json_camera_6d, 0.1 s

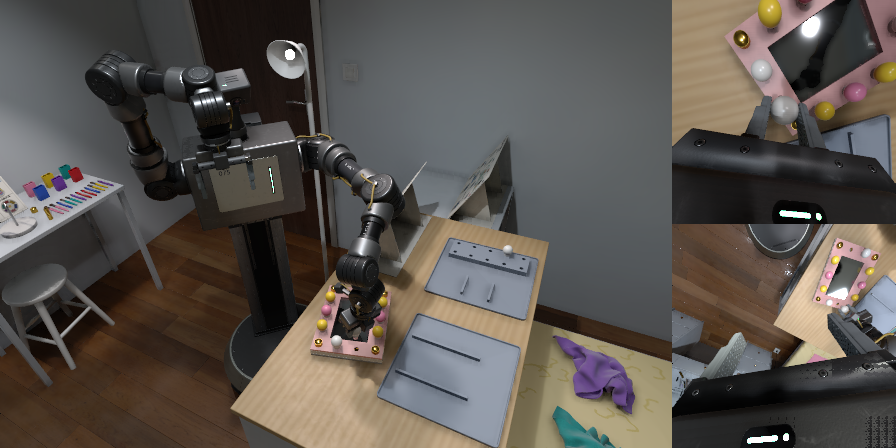R -273 -90 1087, 6 81 59, 96 -21 18, 110. L 57 308 1245, -10 64 76, 84 -36 41, 33. Base. Camera 1100, -6 -81 -59
{"right": {"position": [-0.273, -0.090, 1.087], "rotation": [-0.269, -0.552, 0.789, 0.961, -0.206, 0.184], "gripper": 0.110}, "left": {"position": [0.057, 0.308, 1.245], "rotation": [-0.539, -0.682, 0.495, 0.836, -0.360, 0.414], "gripper": 0.033}, "base": [0.000, 0.000, 0.000]}

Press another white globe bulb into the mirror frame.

{"right": {"position": [-0.273, -0.090, 1.087], "rotation": [-0.270, -0.552, 0.789, 0.961, -0.206, 0.184], "gripper": 0.110}, "left": {"position": [0.058, 0.322, 1.255], "rotation": [-0.539, -0.682, 0.495, 0.836, -0.360, 0.414], "gripper": 0.023}, "base": [0.000, 0.000, 0.000]}
